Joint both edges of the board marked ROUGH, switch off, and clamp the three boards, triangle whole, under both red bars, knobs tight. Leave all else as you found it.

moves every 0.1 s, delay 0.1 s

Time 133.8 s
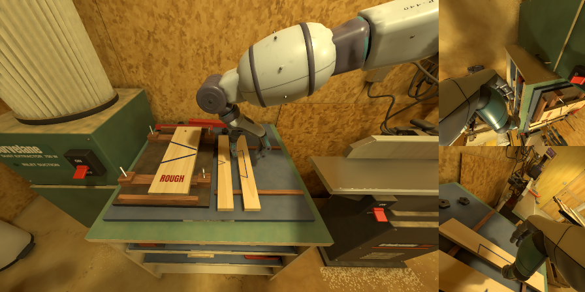C540 R527592348500600494600500501062t521517653i530599654m506599654e596495313 L385587257586500552500400500045t521475653i530410654m506410655e366515125 E500540

hold
R501515504
R502529508
R502534508
R501526505
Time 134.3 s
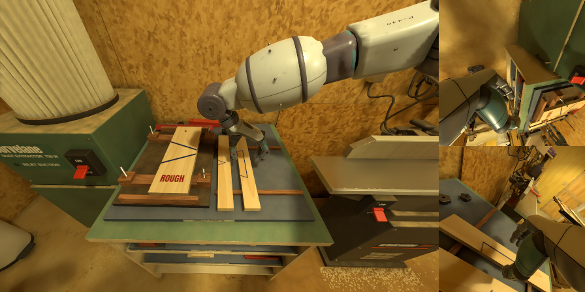C540 R528600350500600493600500501062t521517653i530599654m506599654e595498315 L385587257586500552500400500045t521475653i530410654m506410655e366515125 E500540

R500522501e495510505
R500520499
R500513500
R500505500
hold
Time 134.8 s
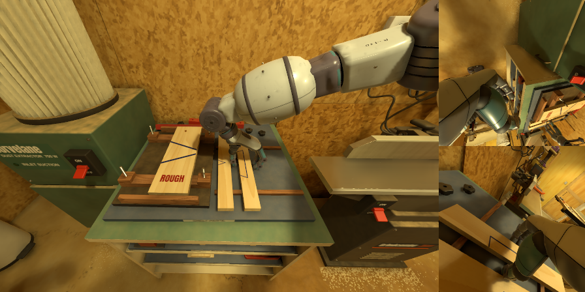C540 R528609351500600493600500501062t521517653i530599654m506599654e593504317 L385586257586500552500400500045t521475653i530410654m506410655e366515125 E500540

hold
hold
Rt500504500i500497500m500497500
Rt500505500i500495500m500495500
Rt500505500
Rt500504500i500496500m500495500
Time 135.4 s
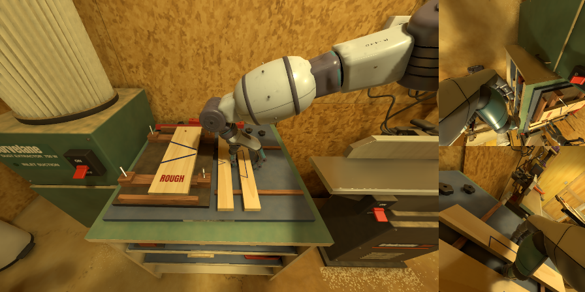C540 R528609351500600493600500501057t522519653i530597654m506596654e593504317 L385586257586500552500400500045t521475653i530410654m506410655e366515125 E500540

Rt500504500i500496500m500495500
Ri500496500m500495500
Rt500504500i500496500m500501500
Rt500501500i500501500m500499500
Rt501513498i500493499m500496499
Rt502526494i500485497m500490497
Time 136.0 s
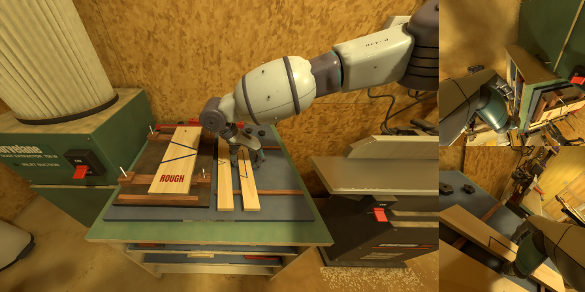C540 R528609351500600493600500501047t522524653i530592654m506591655e593504317 L385586257586500552500400500045t521475653i530410654m506410655e366515125 E500540

Rt503535490i500478495m500488496
hold
Rt503534490i500477494m500486496
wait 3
R500494500
R500487500
R499474500
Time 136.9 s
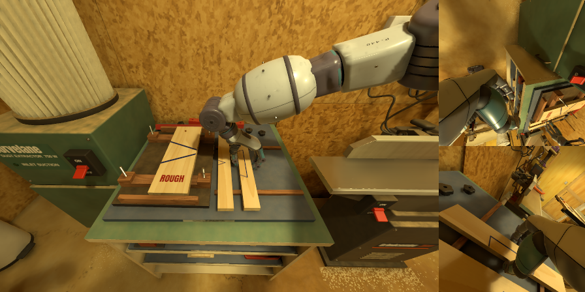C540 R528607351500600493600500501044t522526653i530590654m505590654e593503317 L385586257586500552500400500045t521475653i530410654m506410655e366515125 E500540

R498464500500498500500
R492456500500489500500e500473490
R484454501500479500500e497469489
R475455501500469500500e493469489
R469461502500464500500e494474490
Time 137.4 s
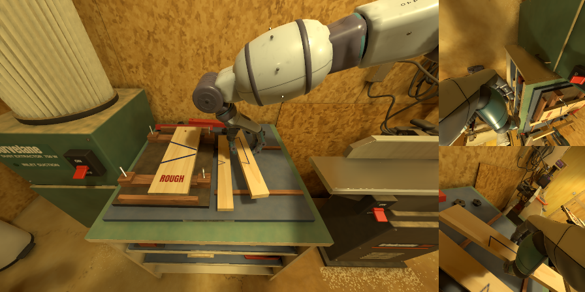C540 R523589351501600493598500520044t522526653i530590654m505590654e594494313 L385587257586500552500400500045t521475653i530410654m506410655e366515125 E500540

R469473502500461500500e497482492
R471484503500460500500e502489494
R472493503500460500500e505496496
R470497503501460501500
R468500502501460501500e514518503
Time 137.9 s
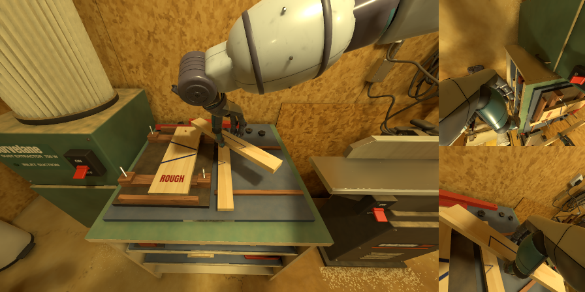C540 R509578352506600495564500577044t522526653i530590654m505590654e593485310 L384587257586500552500400500045t521475653i530410654m506410655e366515125 E500540

R468500502500461501500e518522504
R469501503500461501500e517518502
R469500503500460502500e515512499
R468500503500460502500e515512499
R467500503500460502500e512513500
